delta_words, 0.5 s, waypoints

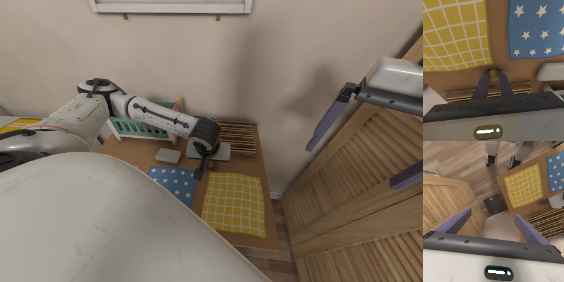R 271 222 165, -1 100 0, -79 0 62, 128. L -3 468 332, 4 94 34, -99 0 11, 26. Base. Head 38 45. Camera 476, 0 71 70, 100 0 0

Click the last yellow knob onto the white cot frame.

L left 1 up 44 near 1 tipaway 0 close 26 B500500500
